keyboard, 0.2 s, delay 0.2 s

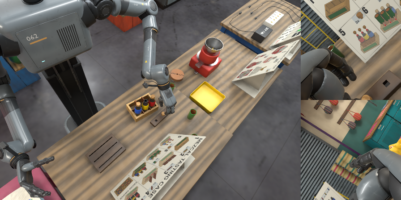R -327 761 107, 99 -14 3, 3 0 -100, 96, tips 17 -13 122, 29 106 123, 6 107 125, -18 107 121. L 150 879 475, 0 100 0, -58 0 82, 34, tips 16 -22 123, 26 -72 125, 6 -72 125, -13 -40 67. Camera 979, 7 86 51, 100 -8 0

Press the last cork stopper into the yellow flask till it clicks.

L> f1 w1
